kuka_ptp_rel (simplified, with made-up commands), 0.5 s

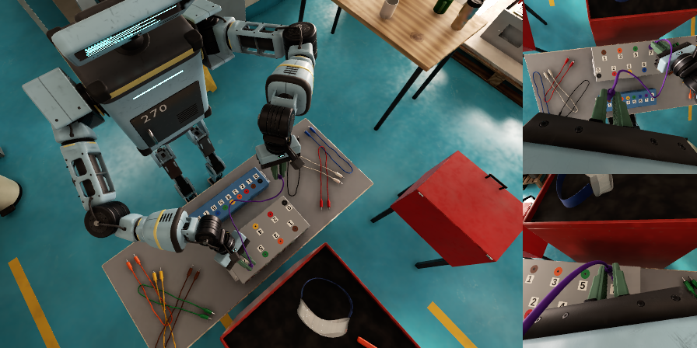R joints 70 22 -68 77 35 -57 39, 659 -99 176, 68 19 -71, 28 -96 1, 11. L joints 117 28 -92 87 -84 86 -140, 529 117 398, 24 -9 -97, -34 -94 0, 11. Torso joints 513. Base. Camera 734 -132 1149, -29 26 -92, 63 77 2

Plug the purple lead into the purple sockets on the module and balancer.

R: PTP_REL {A1 -2.21, A2 1.27, A3 0.03, A4 1.38, A5 -3.61, A6 2.36, A7 2.15}
R: GRIP(0.7)
L: PTP_REL {A1 1.84, A2 1.13, A3 0.75, A4 6.15, A5 -2.96, A6 -2.25, A7 6.68}
L: GRIP(0.0)
